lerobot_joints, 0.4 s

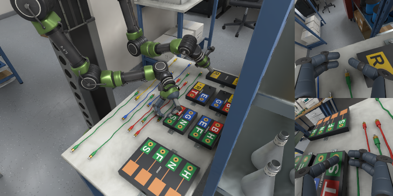R joints -40 11 86 105 74 26, 556 -97 30, 29 -79 -53, -94 -14 -30, 19, tips 0 -19 129, 12 17 130, -12 18 131. L joints -3 6 107 155 80 -39, 540 346 43, -5 73 -68, 90 -26 -35, 19, tips 0 18 129, 12 -17 130, -12 -18 131. Torso joints 626. Base. Camera 878 -567 689, -48 55 -69, 79 61 -7
{"right_j1.pos": -40.3, "right_j2.pos": 10.5, "right_j3.pos": 86.1, "right_j4.pos": 104.7, "right_j5.pos": 74.4, "right_j6.pos": 25.5, "right_grip.pos": 15, "right_thumb_x.pos": 0.0, "right_thumb_y.pos": -18.6, "right_thumb_z.pos": 129.3, "right_index_x.pos": 11.5, "right_index_y.pos": 17.2, "right_index_z.pos": 130.0, "right_middle_x.pos": -11.5, "right_middle_y.pos": 17.6, "right_middle_z.pos": 130.7, "left_j1.pos": -2.8, "left_j2.pos": 6.1, "left_j3.pos": 107.3, "left_j4.pos": 154.7, "left_j5.pos": 79.6, "left_j6.pos": -38.9, "left_grip.pos": 15, "left_thumb_x.pos": 0.0, "left_thumb_y.pos": 18.4, "left_thumb_z.pos": 129.2, "left_index_x.pos": 11.5, "left_index_y.pos": -17.0, "left_index_z.pos": 130.1, "left_middle_x.pos": -11.5, "left_middle_y.pos": -18.4, "left_middle_z.pos": 130.9, "t1.pos": 626.1, "forward.pos": 0.0, "left.pos": 0.0, "turn_left.pos": 0.0}

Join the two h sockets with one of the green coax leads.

{"right_j1.pos": -38.9, "right_j2.pos": 10.0, "right_j3.pos": 92.5, "right_j4.pos": 115.0, "right_j5.pos": 74.3, "right_j6.pos": 12.5, "right_grip.pos": 16, "right_thumb_x.pos": 0.0, "right_thumb_y.pos": -18.3, "right_thumb_z.pos": 129.4, "right_index_x.pos": 11.5, "right_index_y.pos": 16.6, "right_index_z.pos": 129.3, "right_middle_x.pos": -11.5, "right_middle_y.pos": 18.5, "right_middle_z.pos": 130.6, "left_j1.pos": -5.2, "left_j2.pos": 5.7, "left_j3.pos": 107.6, "left_j4.pos": 154.1, "left_j5.pos": 79.9, "left_j6.pos": -38.0, "left_grip.pos": 15, "left_thumb_x.pos": 0.0, "left_thumb_y.pos": 18.1, "left_thumb_z.pos": 128.9, "left_index_x.pos": 11.5, "left_index_y.pos": -17.3, "left_index_z.pos": 130.3, "left_middle_x.pos": -11.5, "left_middle_y.pos": -18.3, "left_middle_z.pos": 131.0, "t1.pos": 626.1, "forward.pos": 0.1, "left.pos": 0.1, "turn_left.pos": 0.0}
